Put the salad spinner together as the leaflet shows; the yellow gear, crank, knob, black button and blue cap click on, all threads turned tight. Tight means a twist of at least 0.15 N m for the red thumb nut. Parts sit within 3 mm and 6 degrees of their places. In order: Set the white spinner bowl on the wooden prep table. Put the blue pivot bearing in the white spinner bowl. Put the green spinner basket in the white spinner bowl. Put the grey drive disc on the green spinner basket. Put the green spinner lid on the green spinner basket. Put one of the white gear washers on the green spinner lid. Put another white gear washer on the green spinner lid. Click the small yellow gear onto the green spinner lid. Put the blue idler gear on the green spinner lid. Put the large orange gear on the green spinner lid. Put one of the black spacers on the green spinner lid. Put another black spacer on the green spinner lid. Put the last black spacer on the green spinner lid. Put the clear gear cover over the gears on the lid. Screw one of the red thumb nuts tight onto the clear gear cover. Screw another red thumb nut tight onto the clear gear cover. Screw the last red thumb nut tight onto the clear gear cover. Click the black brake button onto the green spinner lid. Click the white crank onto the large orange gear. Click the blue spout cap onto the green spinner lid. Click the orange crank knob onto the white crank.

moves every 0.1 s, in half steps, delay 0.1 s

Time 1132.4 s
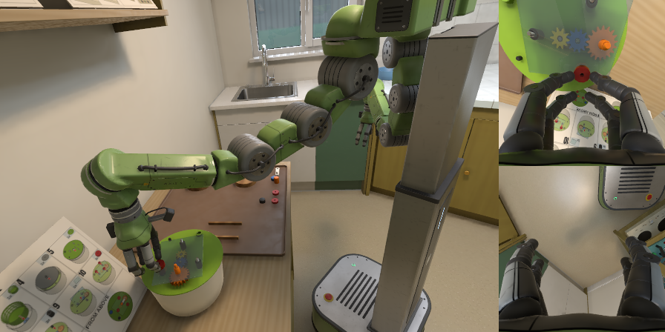C529 R634648563500600500428500430126t518426647i518574647m482574647r482426647e630612492 L426615360500600500524500403021t518519647i518481647m482486647r482512647e493569395

Lm500506500r500494500
Lm500506500r500495500
Lt500498499i500502499m500502499r500498499
Lt500493498i500510497m500508496r500492496
Lt500492498m500509496r500491496
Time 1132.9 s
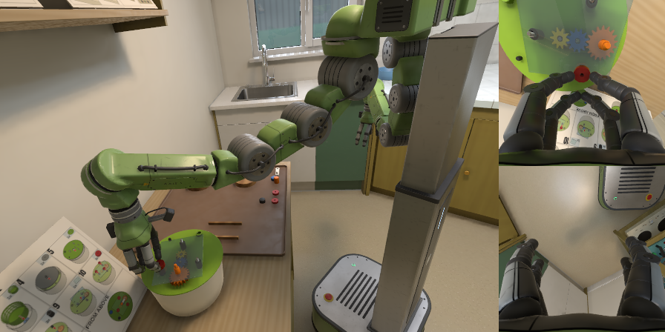C529 R634648563500600500428500430126t518426647i518574647m482574647r482426647e630612492 L426615360500600500524500403020t518518647i518482647m482492647r482506647e493569395

Lt500494498m500508496
Lt500496499i500508498m500509496r500491496
Lt500496498i500509497m500510495r500490495
Lt500495498i500510496m500512495r500489494
L503502500500502500500t500494498i500511496m500513494r500488494
L503506502500516500500t500493497i500512495m500514493r500486493
L504508505500532500500t500492497i500514495m500515493r500485493
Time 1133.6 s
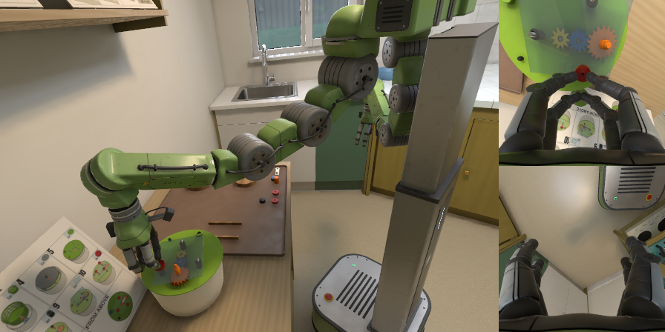C529 R635648563500600500428500430126t518426647i518574647m482574647r482426647e630612492 L426615360500600500522500403011t519513645i518486646m482493646r482505646e493569395

L503510507500540500500t500491496i500515494m500516492r500484492
L503512507500542500500t500490496i500516493m500518491r500483491
L504514505500542500500t500489495i500517492m500519490r500482490
L505514506500542500500t500488495i500519492m500520489r500481489
L505514506500542500500t500487494i500520491m500521488r500479488
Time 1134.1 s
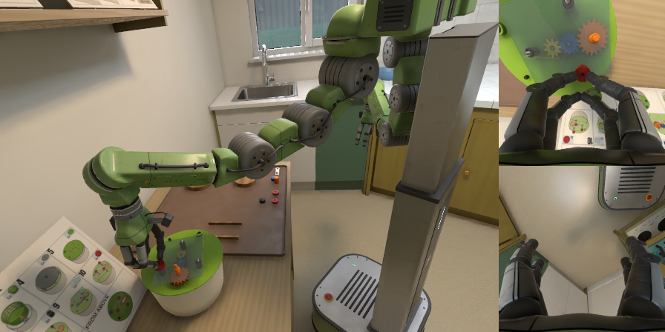C529 R635648564500600500428500430126t518426647i518574647m482574647r482426647e630612492 L426615362500600500488500401011t519513645i518486645m482494646r482504646e493569396

L505516506502542501500i500521490m500522488r500478488
L505516506503542500500t500486494i500522490m500523487r500477487
L506516505501542498500t500485493i500524489m500524486r500476486
L506516505500542500500t500484493i500525488m500525485r500475485
L506516505502542501500t500483492i500526487m500526484r500474484
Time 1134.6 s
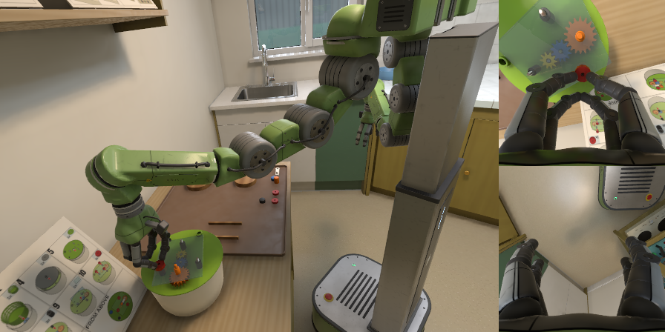C529 R635648564500600500428500430126t518426647i518574647m482574647r482426647e630612492 L427615363500600500453500412011t519513645i518486645m482494646r482504646e493569397

L506516505503542500500t499482491i500527486m500527483r500473483
L506518505501542498500i500528485m500528482r500472482
L506516505500542500500t499481490i500529484m500529481r500471481
L508516503503542500500t500480490i500530484m500530481r500470480
L508516503503542500500t500479489i500531483m500531480r500469479
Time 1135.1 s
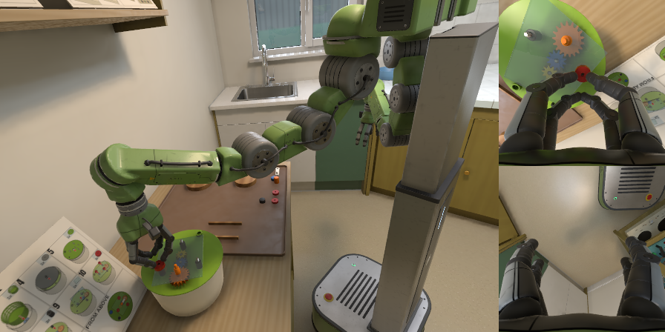C529 R635648564500600500428500430126t518426647i518574647m482574647r482426647e630612492 L428615365500600499424499435011t518513645i518486645m482494645r482504646e494570398

L508516503503540500500t500478489i500532482m500532479r500468478
L506516502503532500500t500478488i500533481m500533478r500467477
L504516501503522500500t500477488i500534480m500534477r500466476
L504516501503516500500t499476487i500535479m500535476r500466475
L504516501501514498500i500536478m500536475r500465474
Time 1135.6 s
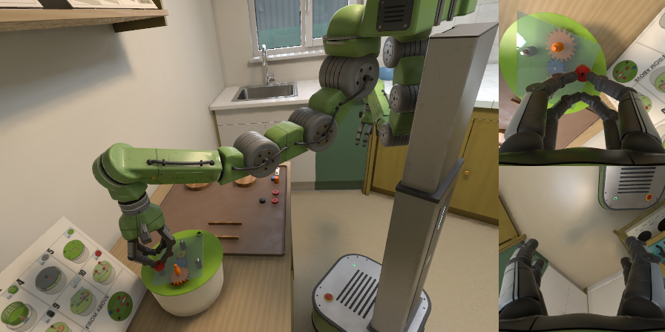C529 R635648564500600500428500430126t518426647i518574647m482574647r482426647e630612492 L429615365500600500410500457011t519513645i518486645m482494645r482504645e495570399

L504516501501516498500t499474486i500537477m500537474r500464473
L504516501503518500500t499474485i500538476m500538472r500463472
L507516500503526500500t499473484i500539474m500538471r500462470
L507516500503536500500
L509516501503542500500
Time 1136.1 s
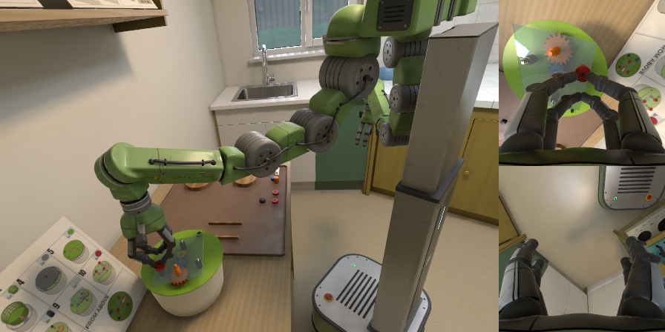C529 R635648564500600500428500430126t518426647i518574647m482574647r482426647e630612492 L430615365500600499404500473011t519513645i518486645m482494645r482504645e496570399

L509516501503540500500
L507516500501532498500
L504514501501522498500
L504514501503518500500
L504516501503516500500
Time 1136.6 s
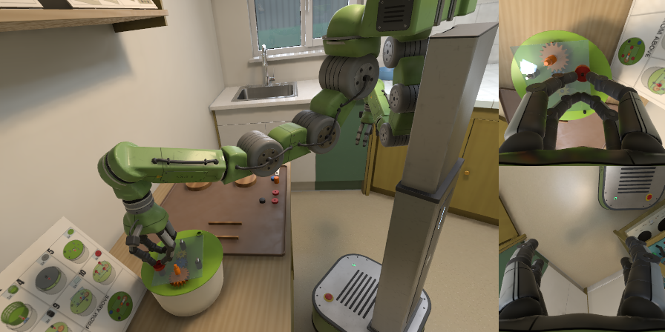C529 R635648564500600500428500430126t518426647i518574647m482574647r482426647e630612492 L431615366500600499400500499011t519513645i518486645m482494645r482504645e498570400

L504516501503516500500
L504514501504516498500
L503514500
hold
hold
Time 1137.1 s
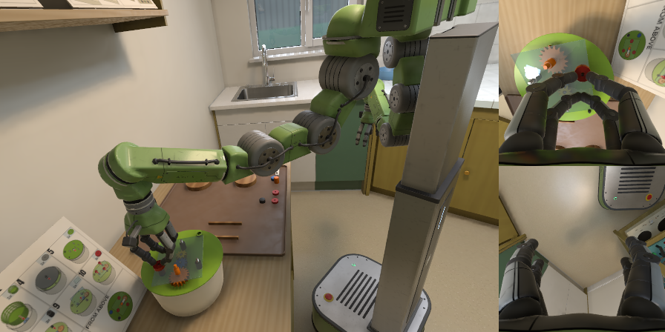C529 R635648564500600500428500430126t518426647i518574647m482574647r482426647e630612492 L431615365500600500400500509011t519513645i518486645m482494645r482504645e498570399

L500502500500502500500
L502502501501502498500t499473485i500538475m500538472r500463471
Lt499481490i500529484m500527482r500474482
Lt499498498i500508496m500502496r500499496
Lt499510501i500492501m500484501r500518501
Lt499512502i500489502m500482502r500520502
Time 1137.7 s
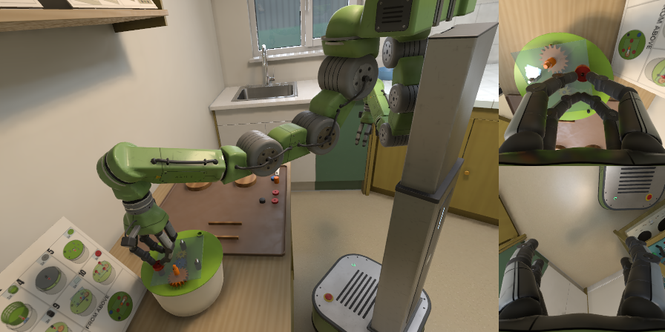C529 R634647563500600500428500430126t518426647i518574647m482574647r482426647e630612492 L431615366500600500400500509011t519513645i518486645m482494645r482505645e498569400

Lt500513502i500487502
Lt500510502i500493501m500492501
Lt500502500i500498500
Lt500498500
L504492501
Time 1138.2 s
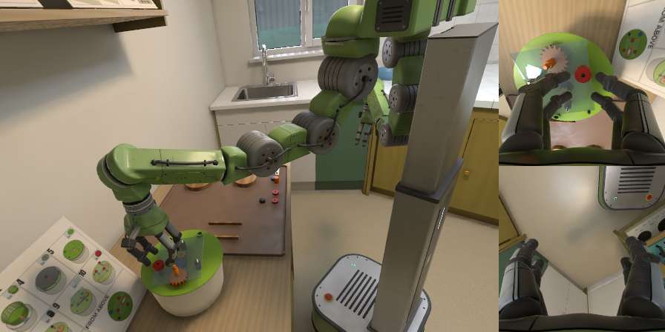C529 R634647563500600500428500430126t518426647i518574647m482574647r482426647e630612492 L431615366501600500400501510037t518528647i518475647m482476647r482524647e498570399

L504486501
L503480500
L503478500
L503484500
L503492500
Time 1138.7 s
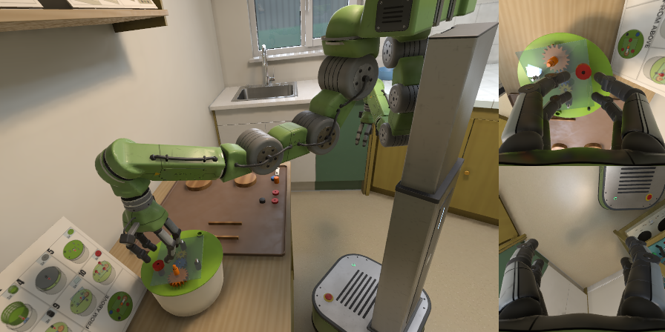C529 R634647563500600500428500430126t518426647i518574647m482574647r482426647e630612492 L431612366501600500400501510034t518525647i518475647m482476647r482524647e498568399

hold
hold
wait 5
L502500501
hold
B499500501
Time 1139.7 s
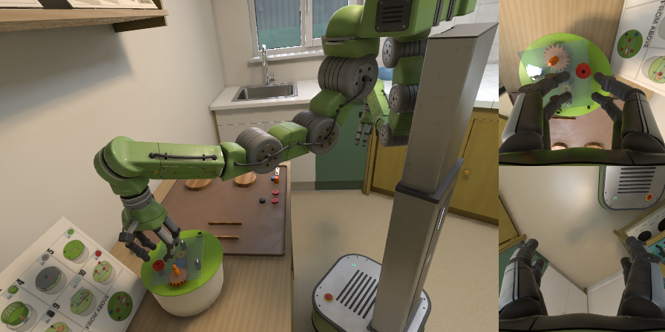C529 R634647563500600500428500430126t518426647i518574647m482574647r482426647e630612492 L431612366501600500400501510034t518525647i518475647m482476647r482524647e498567399

B499501502
B499501502
B499502502
L503498500 B498502503
B498502504
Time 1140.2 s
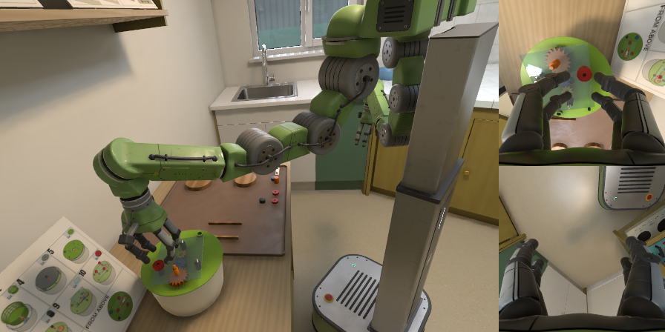C529 R634648563500600500429500430126t518426647i518574647m482574647r482426647e630612491 L432612364501600500400501509034t518525647i518475647m482476647r482524647e498567398

B498501504
B497502505
B497502505
B497503505
B497503505
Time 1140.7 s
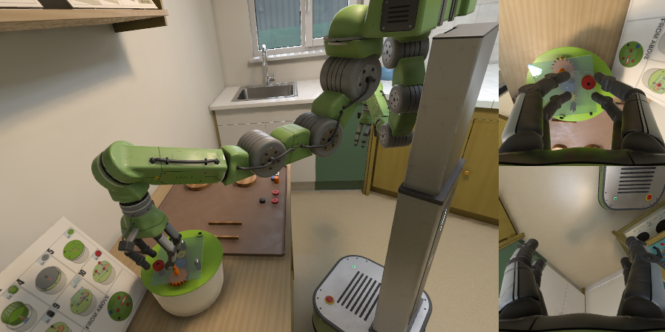C529 R632648562500600500430500429126t518426647i518574647m482574647r482426647e630612490 L433612359501600500400501507034t518525647i518475647m482476647r482524647e499567395

B496503506
B496503507
B496503507
B496503507
B496503507
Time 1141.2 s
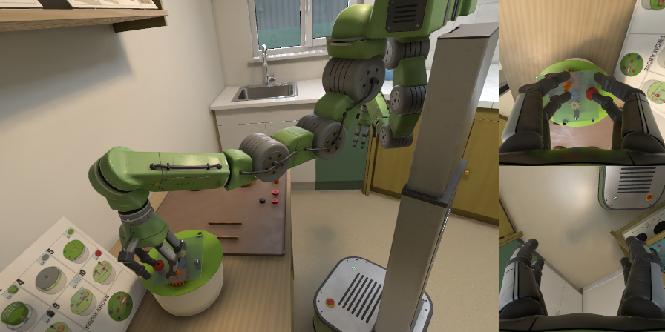C529 R630647560500600500432500427126t518426647i518574647m482574647r482426647e629612488 L436612353501600500400501505034t518525647i518475647m482476647r482524647e501567390

B496504507
B496504508
Lm500497501 B496504508
B496503508
Lm500496501 B496504508
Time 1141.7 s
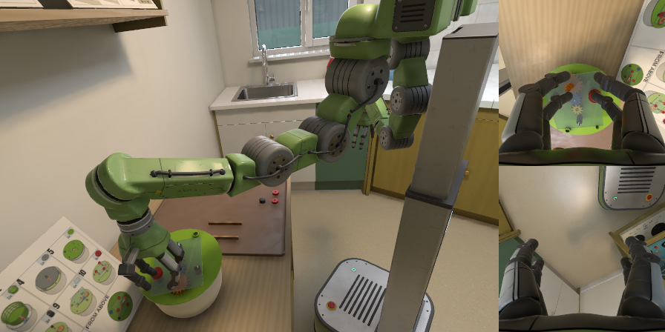C529 R627648557500600500434500425126t518426647i518574647m482574647r482426647e628612486 L438612345501600501400501502034t518525647i518475647m482477646r482524647e502567384

B495504508
B495504507
Lm500497500 B496503507
B496503508
Lm500499500 B496503508
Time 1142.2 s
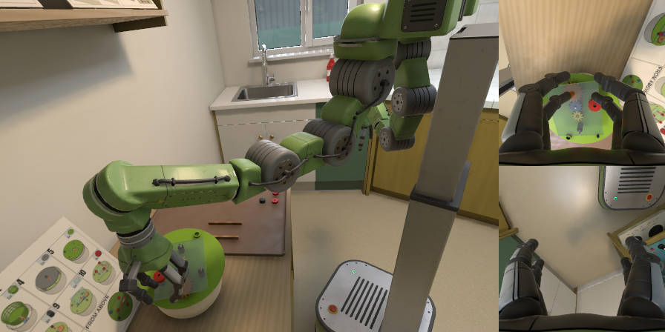C529 R624647555500600500436500423126t518426647i518574647m482574647r482426647e628612483 L442612337501600500400501500034t518525647i518475647m482474647r482524647e504567378

Lm500501500 B496504507
Lm500502500 B496504507
B496503507
B496503506
B497503506
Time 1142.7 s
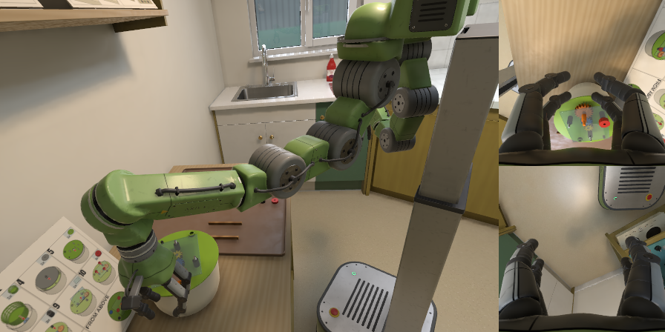C529 R622647552500600500438500422126t518426647i518574647m482574647r482426647e627612481 L445612330501600500400501497034t518525647i518475647m482475647r482524647e507567373

B497503506
B497502506
B497502505
B497502504
B497503504
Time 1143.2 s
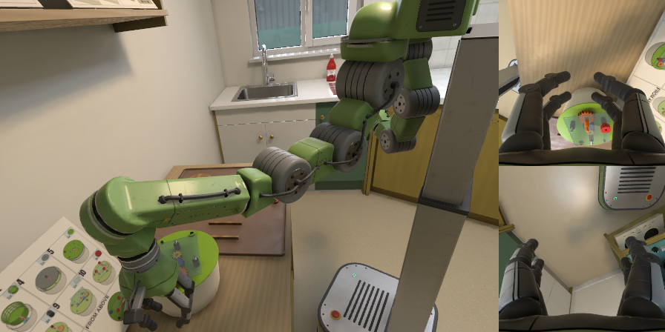C529 R620648551500600500439500420126t518426647i518574647m482574647r482426647e627612479 L448612325501600500400501495034t518525647i518475647m482475647r482524647e509567369

B498502504
B498502503
B499501503
B499501502
B499501502
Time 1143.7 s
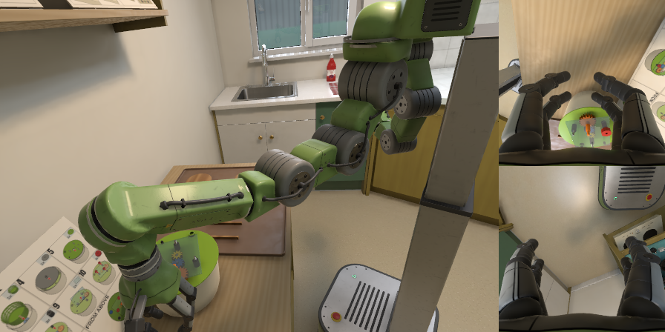C529 R619647549500600500440500420126t518426647i518574647m482574647r482426647e626612478 L449612322501600500400501494034t518525647i518475647m482475647r482524647e510567366

hold
hold
B498501504
B491507516
B481516534
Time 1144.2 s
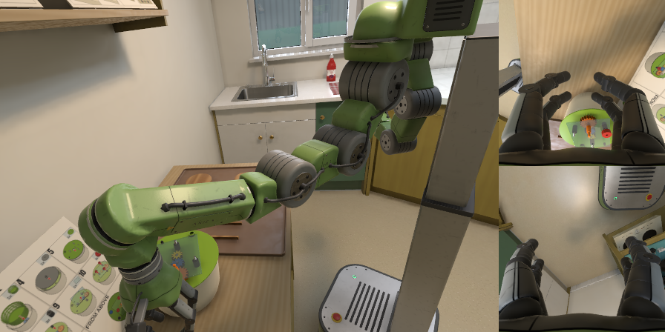C529 R618648549500600500441500419126t518426647i518574647m482574647r482426647e626612477 L451612320501600500400501493034t518525647i518475647m482475647r482524647e510567364

B473522547
B471522549
B477518538
B488510519
hold
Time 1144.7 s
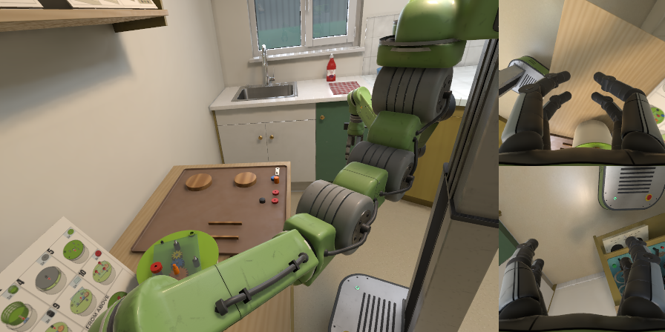C529 R607646531500600501453501412126t518426647i518574647m482574647r482426647e624611464 L475613279500600502402500478034t518525647i518475647m482475647r482524647e526567336

hold
hold
hold
hold
hold
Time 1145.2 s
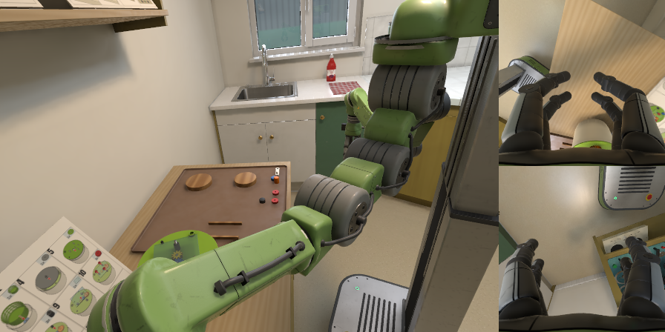C529 R606648535500600500453500412126t518426647i518574647m482574647r482426647e624612464 L473611284501600500402501479034t518525647i518475647m482475647r482524647e526567335

hold
hold
hold
hold
L499486512t500501500i500499500m500499500r500502500
